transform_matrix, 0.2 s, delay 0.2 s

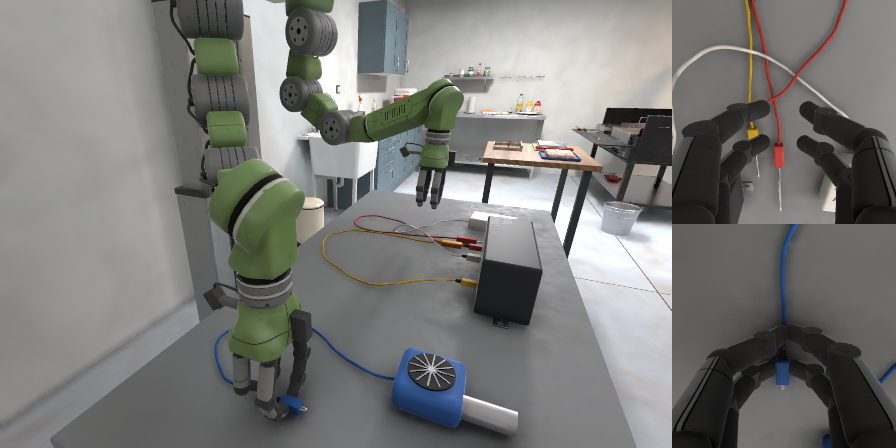R 396 -506 16, 0 0 -100, -2 100 0, 0, tips 18 -2 145, 18 6 148, -18 10 146, -18 -13 146. L 465 122 100, -3 0 -100, 1 100 0, 25, tips 18 21 147, 18 -20 147, -18 -21 147, -18 21 147. Base. Camera 602 -767 378, -39 84 -37, 91 42 0
right matrix: -1.000 -0.018 0.000 0.396 -0.018 1.000 0.000 -0.506 0.000 0.000 -1.000 0.016; gripper: 0.000; thumb: 0.018 -0.002 0.145; index: 0.018 0.006 0.148; middle: -0.018 0.010 0.146; ring: -0.018 -0.013 0.146
left matrix: -1.000 0.012 -0.028 0.465 0.012 1.000 0.000 0.122 0.028 0.000 -1.000 0.100; gripper: 0.025; thumb: 0.018 0.021 0.147; index: 0.018 -0.020 0.147; middle: -0.018 -0.021 0.147; ring: -0.018 0.021 0.147
base: 0.000 0.000 0.000

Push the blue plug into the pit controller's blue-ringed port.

right matrix: -1.000 -0.018 0.001 0.401 -0.018 1.000 0.000 -0.490 -0.001 0.000 -1.000 0.050; thumb: 0.018 0.036 0.111; index: 0.018 -0.049 0.087; middle: -0.018 -0.042 0.095; ring: -0.018 0.041 0.095
left matrix: -1.000 0.012 -0.027 0.465 0.012 1.000 0.000 0.122 0.027 0.000 -1.000 0.100; gripper: 0.026; index: 0.018 -0.021 0.147
